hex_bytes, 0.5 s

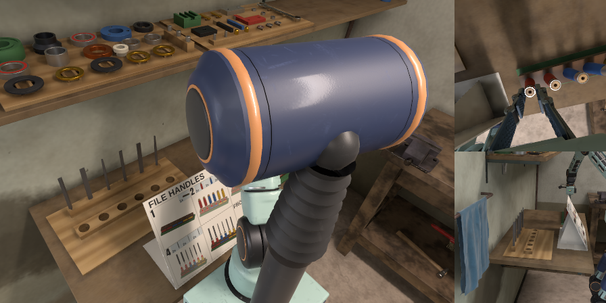R 235 807 892, 0 100 -1, 73 1 68, 26. Base. Camera 942, 6 65 75, 100 -9 0

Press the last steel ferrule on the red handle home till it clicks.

7FD8037D9800800800FFF800800800
